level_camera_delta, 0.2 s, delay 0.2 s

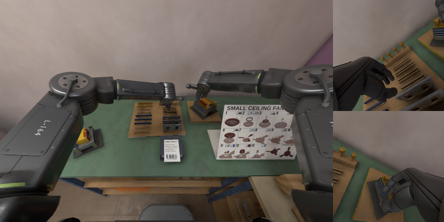R 192 444 521, -5 100 -6, 34 7 94, 14, tips 13 26 104, 20 52 105, 5 53 105, -8 34 55, -18 33 50. L 12 455 466, 5 100 -2, 15 -3 -99, 14, tips 13 -26 104, 20 -52 105, 5 -52 105, -9 -34 55, -18 -32 50. Base. Head 0 46. Camera 1463, 0 72 69, 100 -1 0

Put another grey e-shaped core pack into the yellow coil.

R501500500500500500499t499500500i500500500m500500500r500501500l501500499 L507515500501503502501t500501500i500500500m500500500r500500500l500500500 B500500500 E501500
